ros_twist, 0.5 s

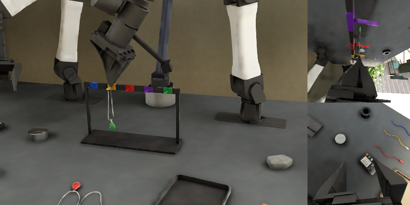R 335 -347 118, 46 37 -81, 76 -63 15, 75. L 315 -8 161, 5 -57 -82, 100 0 6, 0. Camera 1049 393 409, -87 -35 -34, -36 93 -2

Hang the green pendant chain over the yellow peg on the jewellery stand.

right_twist: {linear: {x: 0.000, y: 0.000, z: 0.000}, angular: {x: 0.00, y: 0.00, z: 0.00}}
right_gripper: {position: 0.075}
left_twist: {linear: {x: -0.001, y: 0.003, z: -0.007}, angular: {x: 0.00, y: -0.01, z: 0.01}}
left_gripper: {position: 0.013}
